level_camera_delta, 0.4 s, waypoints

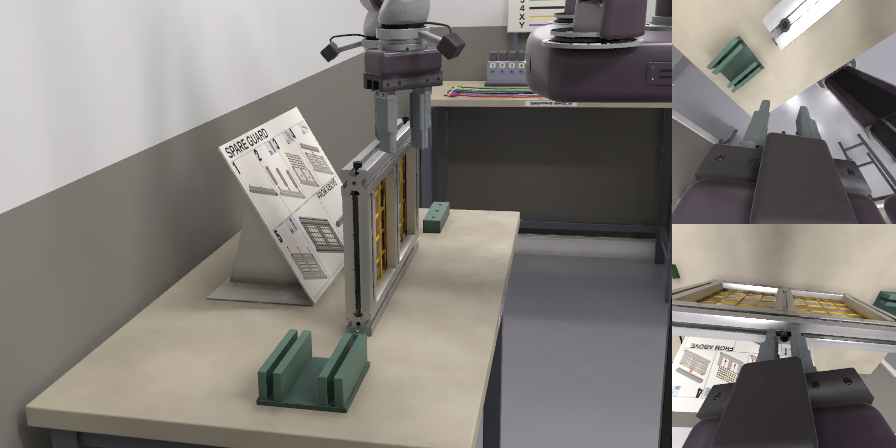R 72 264 1454, 0 100 0, 4 0 -100, 21. L 84 229 1183, 0 100 0, 87 0 49, 40. Base. Camera 537, -1 28 96, 100 3 0

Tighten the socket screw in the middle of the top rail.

R500500500499573501479 L500500500500500500500 B500500500
